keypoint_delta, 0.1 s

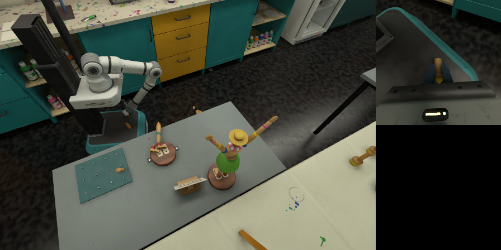R -555 1366 1089, -50 81 32, 55 1 84, 17. Base. Camera 1662, 1 82 57, 100 -1 0

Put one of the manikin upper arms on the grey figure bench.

R500485499508501515489500486 B500500500
